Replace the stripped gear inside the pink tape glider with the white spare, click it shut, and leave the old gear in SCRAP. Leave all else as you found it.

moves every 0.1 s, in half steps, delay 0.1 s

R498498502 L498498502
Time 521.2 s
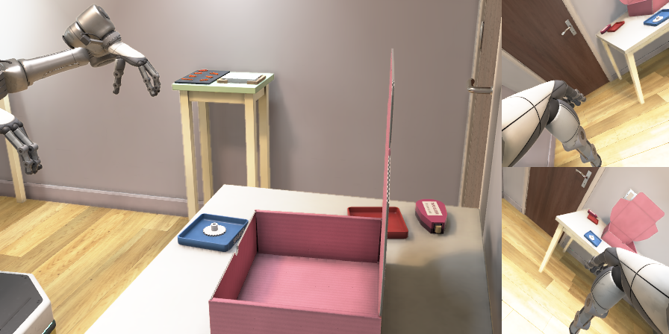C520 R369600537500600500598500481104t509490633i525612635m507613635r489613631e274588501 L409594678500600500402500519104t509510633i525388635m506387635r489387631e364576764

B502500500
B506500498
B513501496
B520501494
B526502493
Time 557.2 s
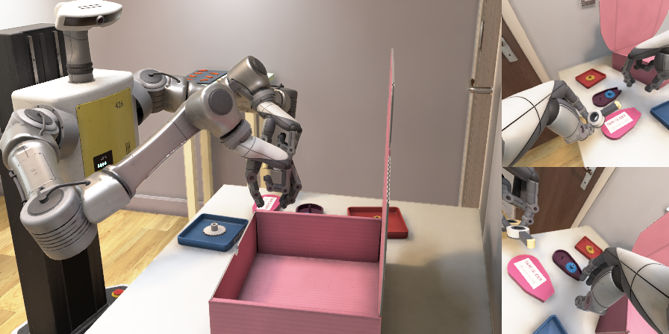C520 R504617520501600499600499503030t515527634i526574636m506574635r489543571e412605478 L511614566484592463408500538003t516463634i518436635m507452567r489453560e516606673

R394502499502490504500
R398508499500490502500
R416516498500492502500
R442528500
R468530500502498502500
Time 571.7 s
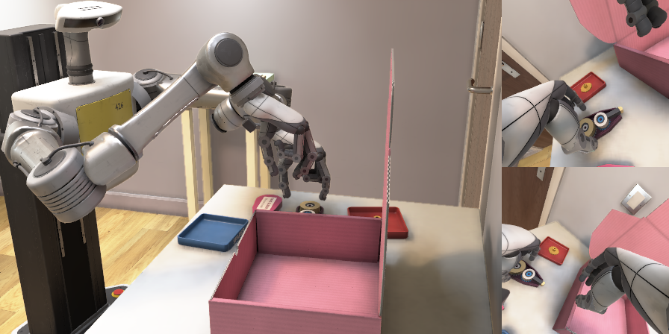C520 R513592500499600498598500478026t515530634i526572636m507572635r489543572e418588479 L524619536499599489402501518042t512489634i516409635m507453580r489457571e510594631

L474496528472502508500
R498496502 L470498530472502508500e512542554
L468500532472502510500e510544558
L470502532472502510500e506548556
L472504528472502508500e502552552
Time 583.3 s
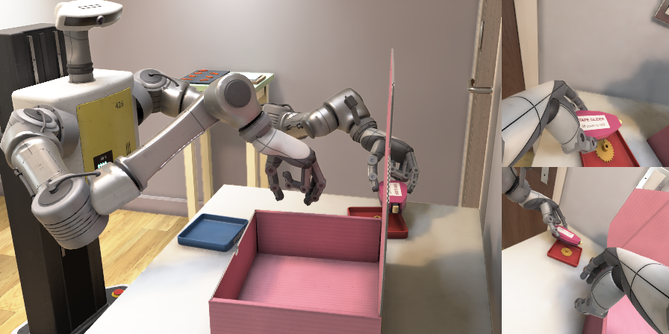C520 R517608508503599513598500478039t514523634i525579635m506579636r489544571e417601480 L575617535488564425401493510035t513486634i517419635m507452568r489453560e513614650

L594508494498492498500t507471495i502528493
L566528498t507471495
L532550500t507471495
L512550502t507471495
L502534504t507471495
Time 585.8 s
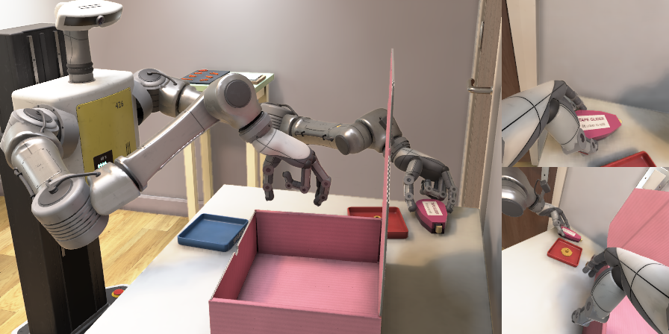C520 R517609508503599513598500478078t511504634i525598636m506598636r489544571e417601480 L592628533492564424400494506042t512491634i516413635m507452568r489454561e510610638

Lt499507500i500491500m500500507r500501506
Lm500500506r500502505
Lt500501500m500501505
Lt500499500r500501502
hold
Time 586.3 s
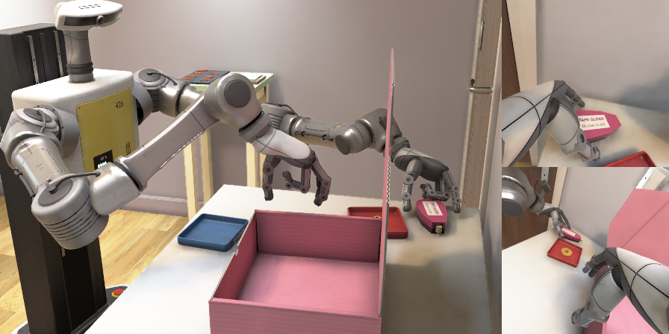C520 R517608508503599513598500478079t511503634i525598636m506598636r489544571e417601480 L592628533492564423400494506058t510500634i516399636m507453580r489456571e510610638

hold
L498498504
L498498506
L498496506
L496482506
L496466510
L496450520504500500500
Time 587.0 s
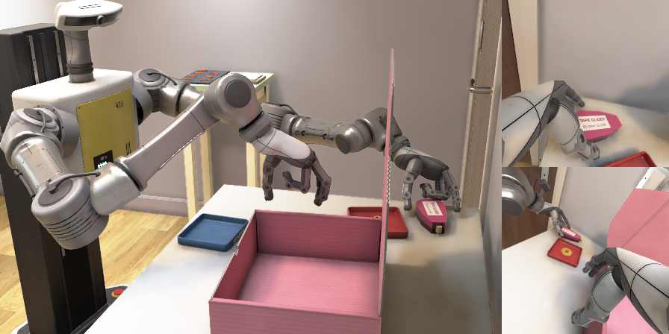C520 R517609508503599513598500478079t511503634i525598636m506598636r489544571e417601480 L592627534492564423400494506057t510499634i516399636m507453580r489457571e511610639

L494442530510502498500
L490442540516504494500
L488450548522504492500
L486460548524504494500
L488464544522504494500e510462522
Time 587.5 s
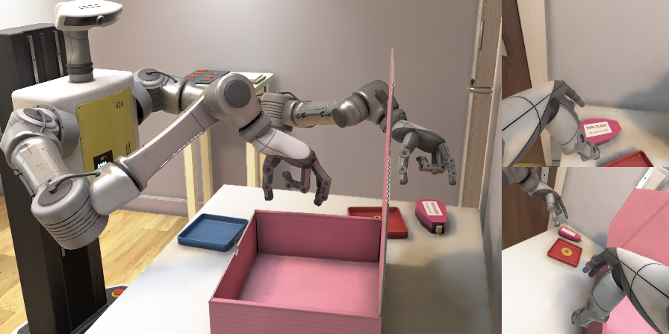C520 R517608508503599513598500478079t511503634i525598636m506598636r489544571e417601480 L591614542493572431400497507057t510499634i516399636m507453580r489457571e514603646

L490470536518504496500
L492478526512504498500
L494486516508502498500
L496492510
hold
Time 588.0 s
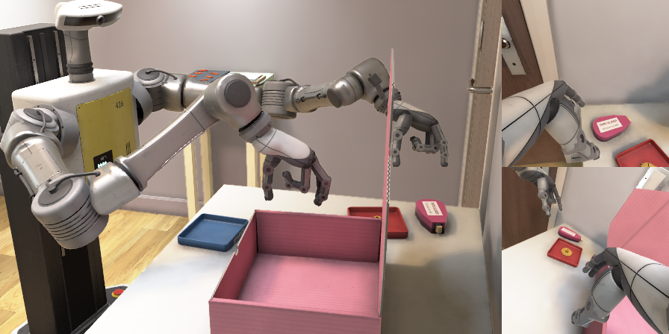C520 R517608508503599513598500478079t511503634i525598636m506598636r489544571e417601480 L589608550494581442400500510057t510499634i516399636m507453580r489457571e516597651

hold
L498498502
hold
hold
hold
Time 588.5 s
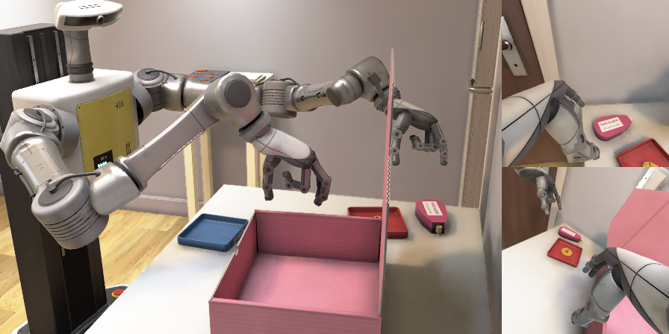C520 R517609508503599513598500478079t511503634i525598636m506598636r489544571e417601480 L589608551494582442400500510057t510499634i516399636m507453580r489457571e516596651

hold
hold
hold
hold
hold
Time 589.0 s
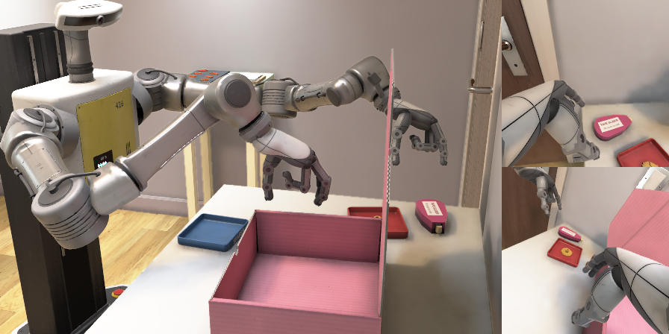C520 R517608508503599513598500478079t511503634i525598636m506598636r489544571e417601480 L589608551494582442400500510057t510499634i516399636m507453580r489457571e516596651

done
